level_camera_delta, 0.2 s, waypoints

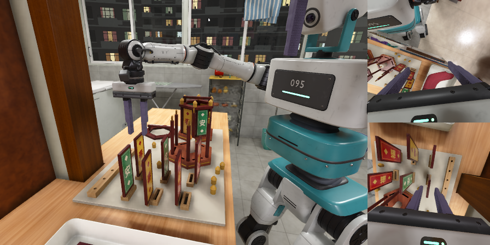R -157 247 596, 0 100 0, -98 0 18, 38. L 230 -13 322, 0 100 0, 30 0 -95, 128. Base. Camera 442, 0 34 94, 100 -1 0

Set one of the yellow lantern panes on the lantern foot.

R501521500 L500500500 B500500500
